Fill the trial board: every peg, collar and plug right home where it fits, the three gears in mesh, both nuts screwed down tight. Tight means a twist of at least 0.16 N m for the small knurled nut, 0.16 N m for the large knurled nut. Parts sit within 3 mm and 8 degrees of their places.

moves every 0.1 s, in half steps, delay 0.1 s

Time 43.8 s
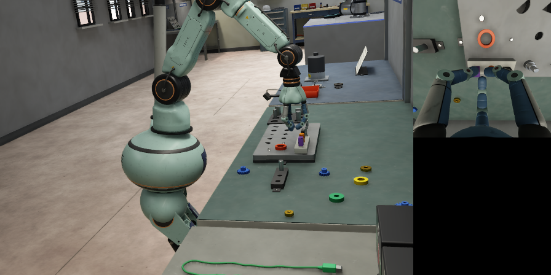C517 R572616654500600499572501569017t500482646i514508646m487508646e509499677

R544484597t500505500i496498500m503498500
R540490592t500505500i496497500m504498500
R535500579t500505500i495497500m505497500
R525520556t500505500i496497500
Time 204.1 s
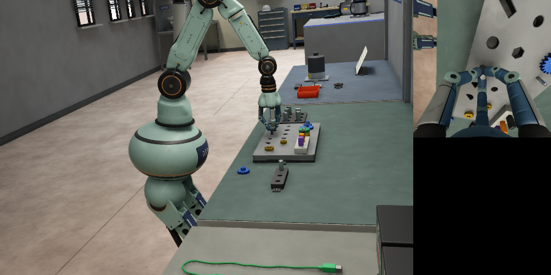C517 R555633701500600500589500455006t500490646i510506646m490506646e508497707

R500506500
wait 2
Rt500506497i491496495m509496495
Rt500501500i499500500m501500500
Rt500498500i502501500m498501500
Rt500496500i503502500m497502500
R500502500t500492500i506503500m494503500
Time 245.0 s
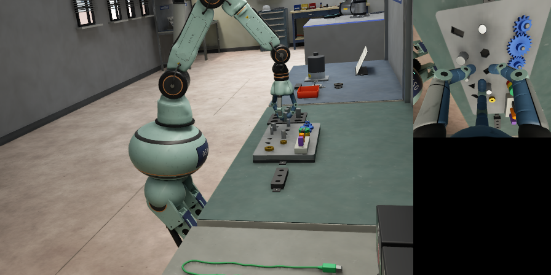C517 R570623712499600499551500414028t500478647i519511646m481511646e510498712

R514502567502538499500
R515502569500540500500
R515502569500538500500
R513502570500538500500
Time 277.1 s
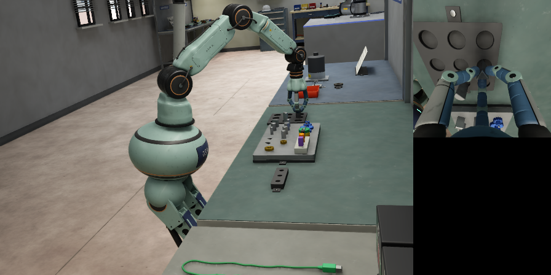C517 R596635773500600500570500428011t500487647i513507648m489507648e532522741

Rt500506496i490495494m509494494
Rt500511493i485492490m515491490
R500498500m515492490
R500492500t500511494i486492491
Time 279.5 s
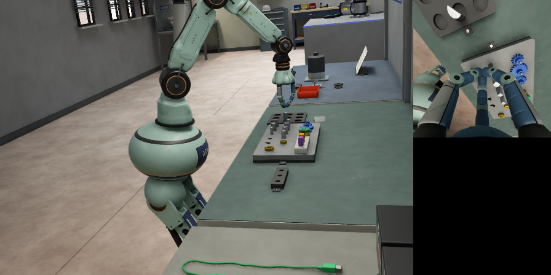C517 R575617733500600500539500408000t500493648i507504647m494504648e511498720

Rt500464507i532518507m469518507
Rt500441503i548528504m455526504
Rt500443497i550529498m451528499
Rt500466495i534520495m466519496
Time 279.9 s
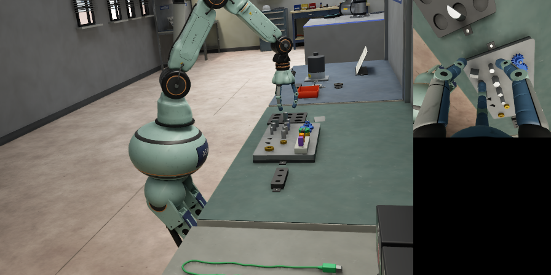C517 R575617733500600499539500408099t500437653i549528653m454527654e511498720

Rt500480494i522513493m475514493
Rt500490496
Rt500493497
hold
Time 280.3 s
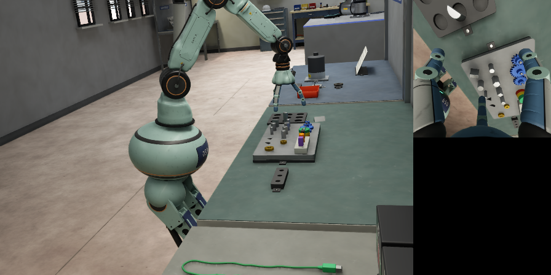C517 R575617733500600499539500408142t500418647i570541647m430540647e511498720

Rt500507501i494497500m505497500
Rt500514500i489494500m510494500
R504500502t500513500i490494500m510495500
R508502504t500509499i491494499m509495499
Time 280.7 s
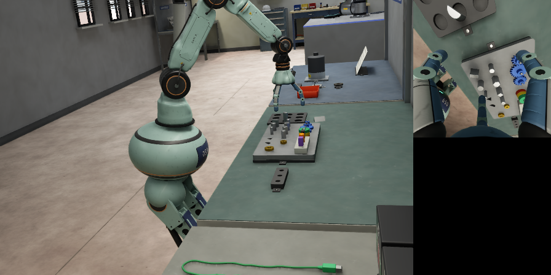C517 R576617734500600499539500408123t500430647i560535647m439535647e511498720

R513504507500498500500t500506500i490494500m509495500
R520506510t500505500i490494500m509495500
R525508513500496500500t500505500i489494500m510494500
R528508514t500506500i489494500m509495500
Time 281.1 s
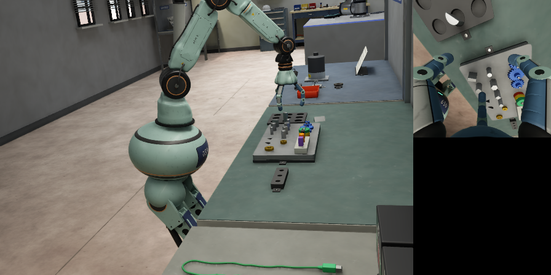C517 R579619736500600499541500409103t500437647i549528647m449529647e514501721

R528508514502496499500t500508500i489494500m510494500
R528508514502496499500t500509500i489494497m510494500
R529506515500496500500t500509500i490494492m510494496
R528508514500496500500t500509500i488493487m510494491
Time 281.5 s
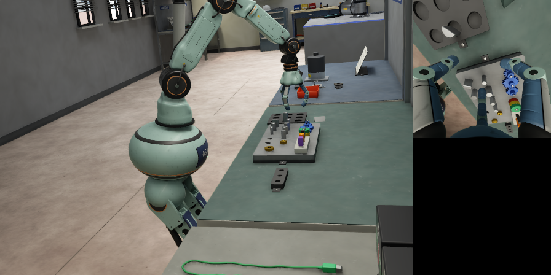C517 R586620739500600500544500410072t500448647i533519641m463521645e519504723

R528508514500496500500t500508500i490494490m511493487
R528508514500496500500t500511494i497498494m510495490
R529508515t500512490i497499498m503498494
R528508514502496499500t500512488m503499498
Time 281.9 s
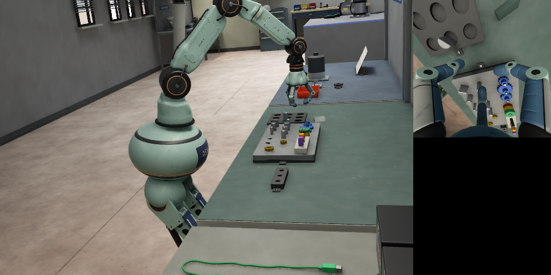C517 R592622742499600500546500411051t500461641i527515633m473515633e524509724

R528508514t500510493i498499499m500500499
R528508514500496500500t500504500i495497498m504498498
R529508515500496500500t500497503i500499500m501499500
R529508515500496500500t500500497i501500500
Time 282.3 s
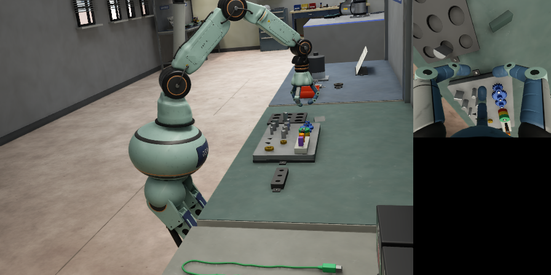C517 R598624745499600500549500413042t500468637i523514632m475514632e528513726

R528508514t500503496
R528508514499496498500t500502498i498499499m503498499
R527508515t500504499i493496497m507496497
R528508517502496499500t500502498i499499499m501499499
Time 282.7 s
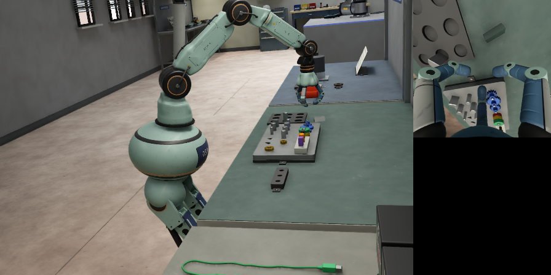C517 R604625748500600499551500414039t500470634i523513631m478513632e533518728

R529508515502496499500t500501499i503502501m497502501
R528508514500496500500
R528508514500496500500
R528508514500496500500
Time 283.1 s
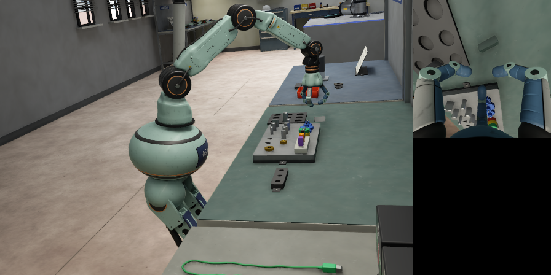C517 R611627751500600500553500415042t500471632i525514632m475514632e537524730

R528508514
R528508514500496500500
R528508514
R529508515502496499500
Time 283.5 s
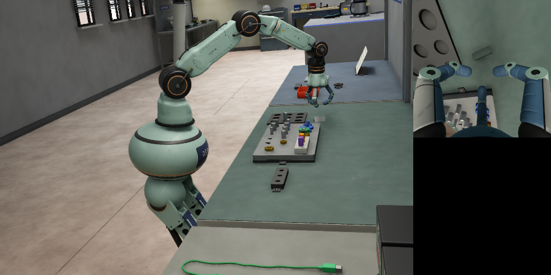C517 R618629755499600500556500417042t500471633i525515632m475515632e541531733

R528510514
R524516512500496500500
R520520510
R513524507
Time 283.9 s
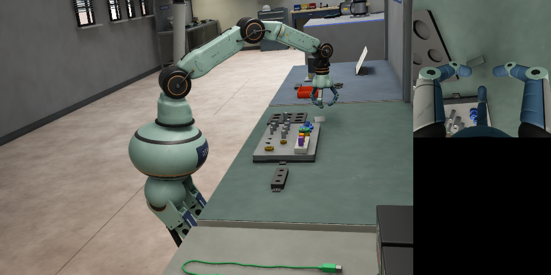C517 R622632757499600500558501418042t500471633i525515632m475515632e545538734

R506524505
R502518503
R501508502
R500504500
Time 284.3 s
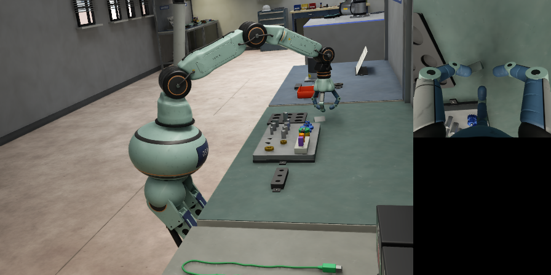C517 R623636758499600500558500418042t500471633i525515632m475515632e546541735

hold
hold
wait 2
R499502498500502500500
R499506498499510498500
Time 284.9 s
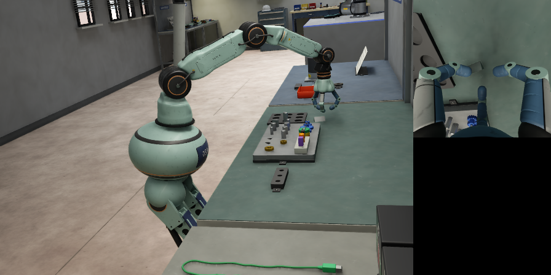C517 R623636758500600500557500418042t500471633i525515632m475515632e546541735

R498512497499516498500
R498518497500516500500
R499526496500514500500
R499528498500508500500
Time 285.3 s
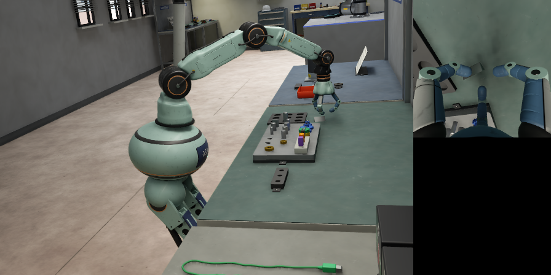C517 R623640757500600500547500412042t500471633i525515632m475515632e546542735

R500530500500504500500
R500526500
R500522500
R500514500
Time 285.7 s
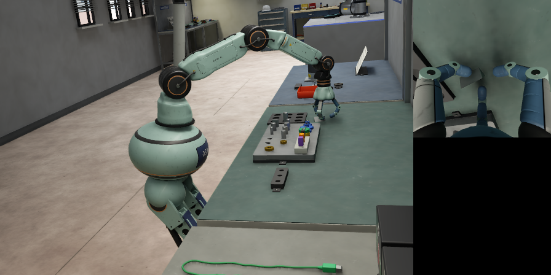C517 R623646757500600500546500411042t500471633i525515632m475515632e547545735

R500508500
hold
hold
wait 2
R500504500
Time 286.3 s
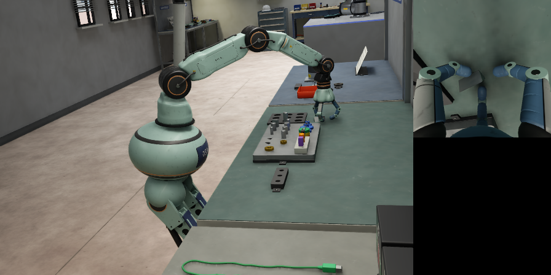C517 R623647757500600500546500411042t500471633i525515632m475515632e548546735

R500506500
R500508500
R500508500
Ri500500501
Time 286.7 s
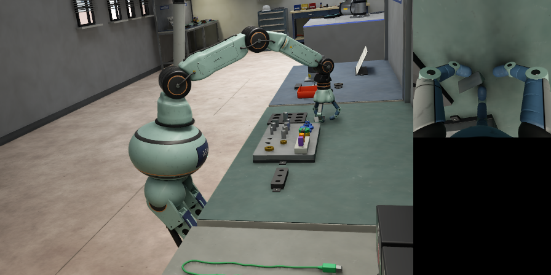C517 R623648757500600500546500411042t500471632i525514632m475514632e548546735

R500508500
Rm500500501
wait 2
Rt500510501i491495501m509495501
Rt500502500i498499500m502499500
Rt500504499i495497498m505497498
Rt500505497i493496496m507496496
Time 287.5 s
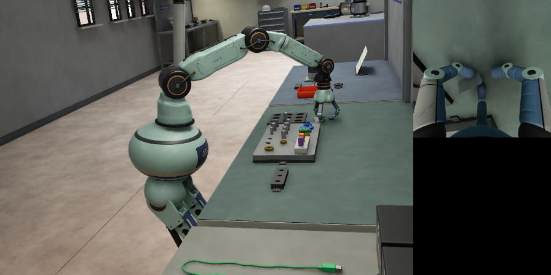C517 R623648757500600500546500411032t500476632i521512632m479512632e548547735

hold
hold
Rt500501501i501501502m501498500
R500506497
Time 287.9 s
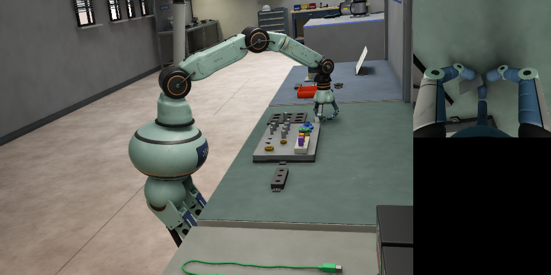C517 R623648757500600500546500411023t500479630i514508628m482512630e548547735

hold
R500508500
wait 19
Rm501497499
hold
hold
hold
hold
hold
hold
hold
hold
hold
hold
hold
hold
hold
hold
hold
Ri501501500m500496499
hold
hold
hold
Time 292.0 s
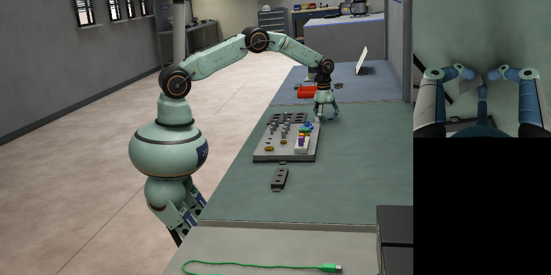C517 R623648757500600500546500411026t500478631i517510630m481511630e548547735

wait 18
R499506498
R499500498t500501500m501497500
R500490500
R500476500t500503500i499499500m503498500
R500464500t500503500i498498500m504500500
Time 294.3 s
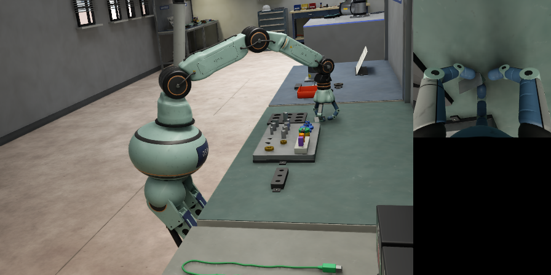C517 R623646757500600500546500411025t500479631i517510630m482509630e547545735

R500458500t500503499i497498499m504500499
R500458500t500503501i498499502m502500502
R500472500t500503502i498499503m502499503
Ri498499502m502499502
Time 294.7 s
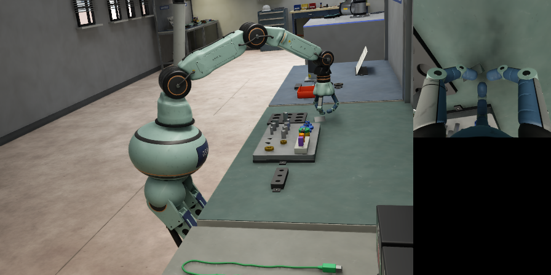C517 R623638757500600500546500411018t500483631i514509631m485509631e546541735

Rt500504501i497498501m503498501
R500500500t500504500i496497500m504497500
Rt500505500i496497500m504497500
Rt500505500i495497500m505497500
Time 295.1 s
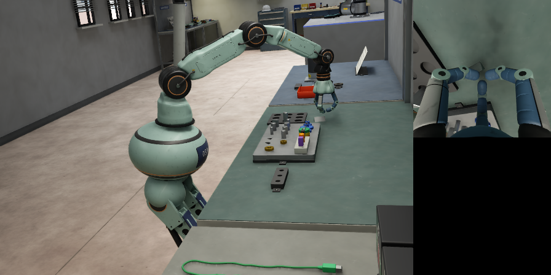C517 R623637757500600500546500411008t500488633i510506633m489506633e546541735

Rt500504500i495497500m505498500
Rt500505500i495497500m505498500
Rt500492500i507504500m494504500
Rt500481500i517510499m484509499
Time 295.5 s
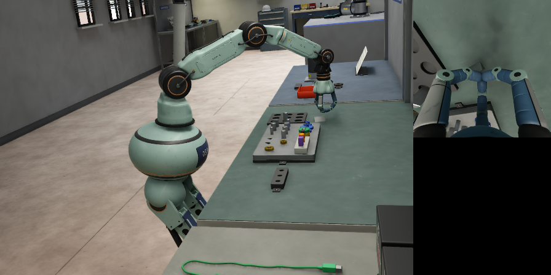C517 R623637757500600500546500411002t500491633i508504634m492505633e546541735

R500504500500500497500
R500508500501500494500
R499512498500500493500
R499516498498500491500m498501500
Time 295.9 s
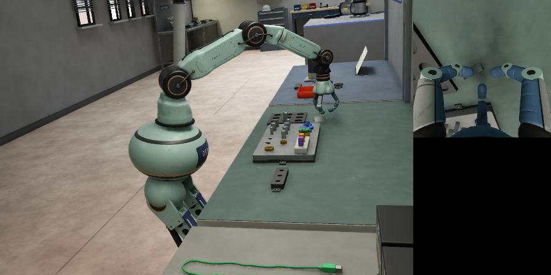C517 R623638757503600500546499411036t500473633i523513633m478513632e545539735

R499518498498500491500
R499516498501500494500
R500516500500500497500
R500518500500500497500
